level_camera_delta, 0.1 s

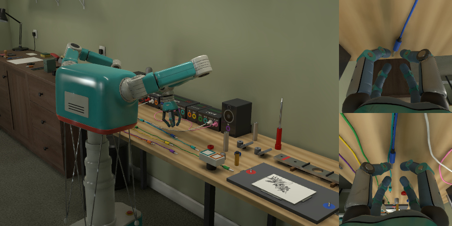R 20 793 2225, 17 95 -24, 97 -21 -12, 28, tips 0 -20 123, 20 0 123, 0 21 123, -21 0 124. L -385 794 2834, -19 95 23, -19 20 -96, 27, tips 0 20 123, 21 0 123, 0 -21 123, -21 0 123. Base. Camera 1611, 0 31 95, 100 0 0

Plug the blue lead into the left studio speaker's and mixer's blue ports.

R498504500500501500501t500500500i500500500m500500500r499500500 L495507501500497500500t500500500i500500499m500500500r500500500 B500500500
